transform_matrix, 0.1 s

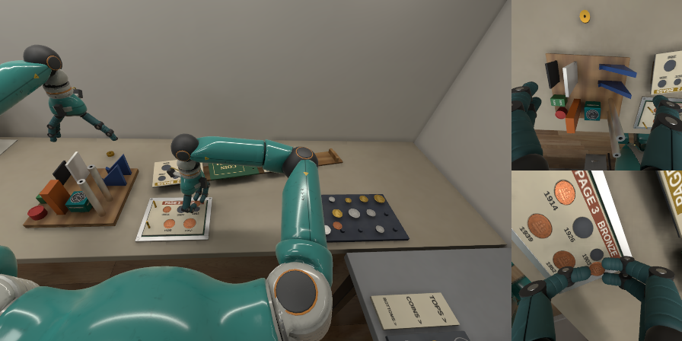R 453 -3 42, 1 -1 -100, 92 -38 1, 14, tips 0 -16 129, 12 14 130, -12 14 131. L 608 351 189, 0 0 -100, 0 -100 0, 126, tips 0 88 137, 12 -87 138, -12 -87 138. Base. Camera -30 -130 651, 72 -8 -68, -6 -100 6
right matrix: 0.380 0.925 0.007 0.453 0.925 -0.380 -0.010 -0.003 -0.006 0.010 -1.000 0.042; gripper: 0.014; thumb: 0.000 -0.016 0.129; index: 0.012 0.014 0.130; middle: -0.012 0.014 0.131
left matrix: 1.000 0.001 -0.005 0.608 0.001 -1.000 0.002 0.351 -0.005 -0.002 -1.000 0.189; gripper: 0.126; thumb: 0.000 0.088 0.137; index: 0.012 -0.087 0.138; middle: -0.012 -0.087 0.138
base: 0.000 0.000 0.000

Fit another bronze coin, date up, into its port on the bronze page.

right matrix: 0.380 0.925 0.009 0.452 0.925 -0.380 -0.005 0.004 -0.001 0.010 -1.000 0.024; gripper: 0.000; thumb: 0.000 -0.013 0.127; index: 0.012 0.012 0.129; middle: -0.012 0.011 0.129
left matrix: 1.000 0.001 -0.004 0.608 0.001 -1.000 0.001 0.351 -0.004 -0.001 -1.000 0.189; index: 0.012 -0.088 0.138; middle: -0.012 -0.087 0.139
